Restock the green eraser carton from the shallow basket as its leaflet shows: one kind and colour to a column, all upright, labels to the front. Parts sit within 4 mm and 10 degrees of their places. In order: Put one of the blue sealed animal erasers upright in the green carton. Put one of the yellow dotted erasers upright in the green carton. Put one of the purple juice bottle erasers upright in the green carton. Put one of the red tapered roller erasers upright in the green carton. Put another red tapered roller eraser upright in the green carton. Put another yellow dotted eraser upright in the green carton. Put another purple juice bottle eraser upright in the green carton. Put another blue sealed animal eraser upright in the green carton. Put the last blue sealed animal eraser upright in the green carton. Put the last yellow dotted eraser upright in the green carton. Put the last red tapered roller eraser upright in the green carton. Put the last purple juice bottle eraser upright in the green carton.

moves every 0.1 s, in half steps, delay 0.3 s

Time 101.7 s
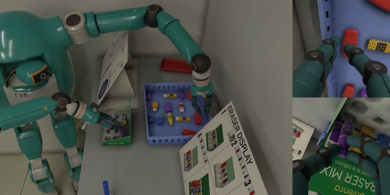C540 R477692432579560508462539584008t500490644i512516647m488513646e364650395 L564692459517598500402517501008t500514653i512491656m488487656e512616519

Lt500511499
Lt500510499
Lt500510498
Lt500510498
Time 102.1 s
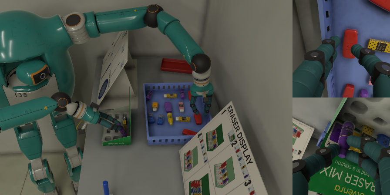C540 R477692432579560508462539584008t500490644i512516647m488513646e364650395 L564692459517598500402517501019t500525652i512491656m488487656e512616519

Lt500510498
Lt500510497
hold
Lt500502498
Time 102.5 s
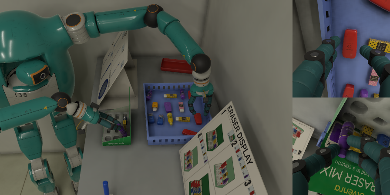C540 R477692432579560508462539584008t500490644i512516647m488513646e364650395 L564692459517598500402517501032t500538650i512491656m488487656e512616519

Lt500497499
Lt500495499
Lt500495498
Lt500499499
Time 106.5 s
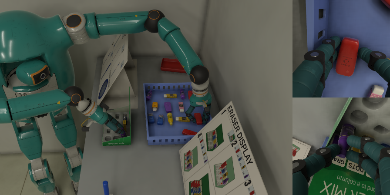C540 R480695431561579504457529586008t500490644i512516647m488513646e376640401 L565705460518598500402517487027t500533643i512491656m488487656e513621516

hold
Lt500493500
Lt500497502
Lt500494500
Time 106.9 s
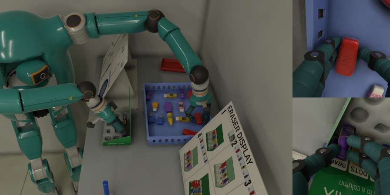C540 R482696432550587504454523586008t500490644i512516647m488513646e383637407 L565706460518598500402518487027t500533643i512491656m488486657e513621516

Lt500493500
Lt500491498
Lt500494499i500502499
Li500504499
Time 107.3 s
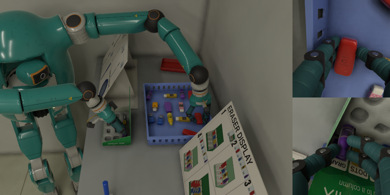C540 R482696432550587504454523586008t500490644i512516647m488513646e383637407 L565706460518598500402518487024t500529644i512490656m488486657e513621516

Li500505499m500503500
Lm500502500
hold
hold
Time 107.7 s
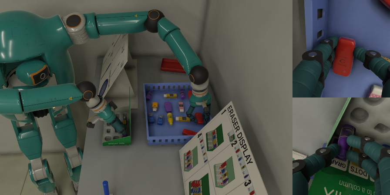C540 R482696432550587504454523586008t500490644i512516647m488513646e383637407 L565706460518598500402517487022t500525644i512488656m488485657e513621516

R500502500501498498500t500503499m500496499 L500488500
R499502502501498496500t500499500m500499500 L500472500
Rt500498500i500502500m500501500 L497446497
Rt500497500i500503500m500503500 L496432499
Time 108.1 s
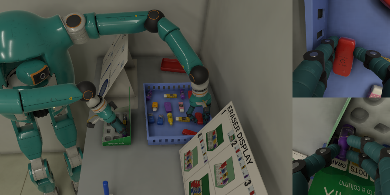C540 R482696432550587504454523586008t500490644i512516647m488513646e383637407 L565705460518598500402517487022t500525644i512488656m488484657e513621516

Rt500497500i500505500m500504500 L496440499
R501500498t500494500m500505500 L498462499
R501492498t500494501i500501500m500503501 L500482500
R500482500
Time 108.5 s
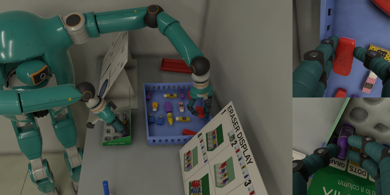C540 R482696432551586505454523586013t500487645i512518647m488515646e382637406 L564694460518598499402518487022t500525644i512488656m488484657e512617519

R498472499t500497500
R496466501
R487464500t500499500
R481468500
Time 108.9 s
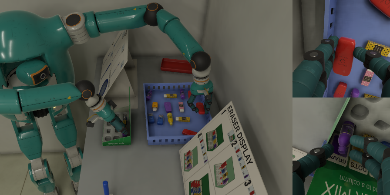C540 R482694432551586504454523586022t500481645i512520647m488519647e382636406 L564690460518598500402517487022t500525644i512488656m488484657e512615520

R488482498
hold
R500500500 L500500500
hold
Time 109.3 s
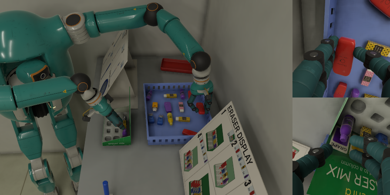C540 R480687432551586504454523586023t500479645i512520647m488519647e380632404 L564690460518598500402517487022t500525644i512488656m488484657e512615520

R498500499t500496500i500504500m500504500 L500498500
R494494498502502501500t500493500i500506500m500507500 L495490496498496499500
R489486494506508500500t500494500 L488482492496488501500
R489478483517522499500 L471474480486470504500
R490476473528534499500 L453472465478452507500
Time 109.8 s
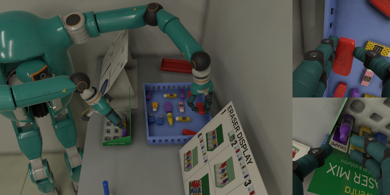C540 R479686432551586505454523586027t500477645i512522647m488521647e380632403 L564690459518598500402517487022t500525644i512488656m488484657e512615520

R497474465538546500500 L437474455473438512500
R503476461544554502500e483506488 L429480448470428515500
R505474460546556503500e484504490 L426482445468424519500
R507474462547556503500e486506491 L426482445469424521500
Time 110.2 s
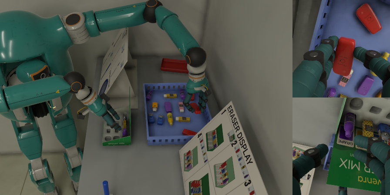C540 R477681428553585508471509595036t500473645i512526647m488526647e376632400 L556684454515599492409511459022t500525644i512488656m488484657e511613522

R507474462547556503500 L425480447472424526500
R507472462547556505500 L425480447471426528500
R506470464549554506500 L426480445473426531500
R508470465551552507500 L425482447474428533500e499492497
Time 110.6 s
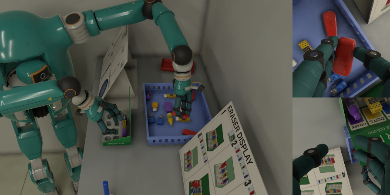C540 R478676419556582514513474596036t500473645i512526647m488526647e373633398 L540680442510597477445486417022t500525644i512488656m488484657e511610525

R510470465550552509500 L426482445474428538500e499490491
R512468466549552510500 L426480445476428540500
R513466468549552510500 L425480447479432543500
R515472469551552513500 L425484447480434546500
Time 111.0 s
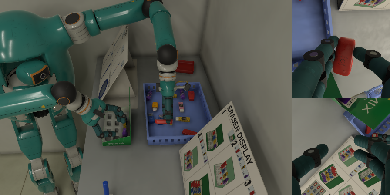C540 R479669411559578521550445567036t500473645i512526647m488526647e371634397 L523676430504592462501461408022t500525644i512488656m488484657e510609526

R517472470549548512500 L430482446479436548500
R519476475545544511500 L433482450482440547500
R522490484535534510500 L449488464488456536500
R525506496523520508500 L467492478492472523500
